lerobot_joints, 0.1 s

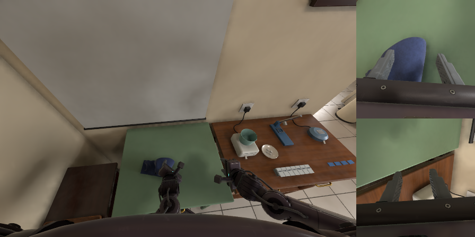R joints -15 71 -46 129 16 -45 -31, 367 -229 916, 64 7 -77, 76 9 64, 45. L joints -22 2 -42 97 47 -29 -45, 391 42 833, 70 5 -71, -43 -77 -47, 70. Torso joints 855. Base. Head 0 50. Camera 131 -2 1562, 64 0 -76, 0 -100 0
{"right_j1.pos": -15.4, "right_j2.pos": 71.1, "right_j3.pos": -45.9, "right_j4.pos": 129.1, "right_j5.pos": 16.2, "right_j6.pos": -44.7, "right_j7.pos": -30.9, "right_grip.pos": 41, "left_j1.pos": -21.8, "left_j2.pos": 1.6, "left_j3.pos": -42.3, "left_j4.pos": 97.4, "left_j5.pos": 47.1, "left_j6.pos": -29.0, "left_j7.pos": -45.0, "left_grip.pos": 64, "t1.pos": 855.1, "forward.pos": 0.0, "left.pos": 0.0, "turn_left.pos": 0.0, "pan.pos": 0.1, "tilt.pos": 49.8}

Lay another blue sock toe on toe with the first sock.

{"right_j1.pos": -15.4, "right_j2.pos": 71.2, "right_j3.pos": -46.0, "right_j4.pos": 129.1, "right_j5.pos": 16.2, "right_j6.pos": -44.6, "right_j7.pos": -30.8, "right_grip.pos": 41, "left_j1.pos": -20.9, "left_j2.pos": 2.1, "left_j3.pos": -40.8, "left_j4.pos": 94.7, "left_j5.pos": 43.8, "left_j6.pos": -28.2, "left_j7.pos": -42.0, "left_grip.pos": 64, "t1.pos": 855.1, "forward.pos": -0.1, "left.pos": -0.1, "turn_left.pos": 0.0, "pan.pos": 0.1, "tilt.pos": 49.8}
